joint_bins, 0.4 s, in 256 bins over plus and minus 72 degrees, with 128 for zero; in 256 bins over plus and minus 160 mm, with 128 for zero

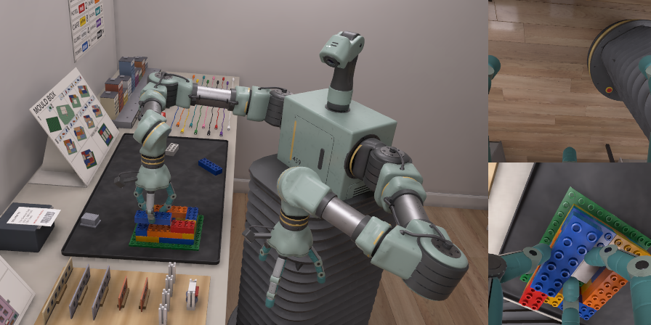R joints 98 35 -96 102 -116 103 -22, 501 -151 95, 1 3 -100, -55 -83 -3, 36, tips 0 -30 147, 21 13 145, -20 13 145. L joints 92 58 -77 130 -124 125 -61, 372 257 133, 0 0 -100, 0 -100 0, 142, tips 0 82 147, 71 -41 147, -71 -41 147. Torso joints 257. Base. Camera 926 828 843, -52 -71 -48, -83 55 8

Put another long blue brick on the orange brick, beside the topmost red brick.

125 128 127 129 126 125 130 38 128 128 128 128 128 128 128 128 128 128 128 128 128 128 128 128 255 128 128 128 128 128 128 128 128 128 128 128 128 128
